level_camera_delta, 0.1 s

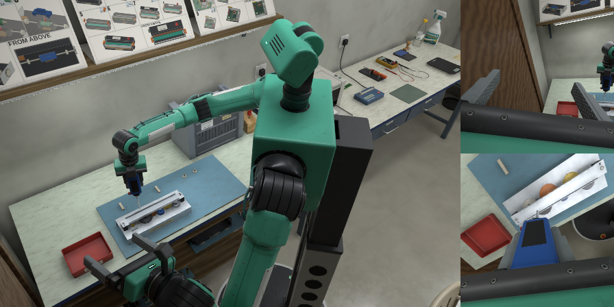R -346 1014 965, -1 100 1, 97 1 26, 42. L -226 654 432, -80 7 59, 57 38 73, 110. Base. Camera 1278, 1 66 75, 100 -2 0

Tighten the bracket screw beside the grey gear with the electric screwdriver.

R524500518500470499490 L500500500 B500500500
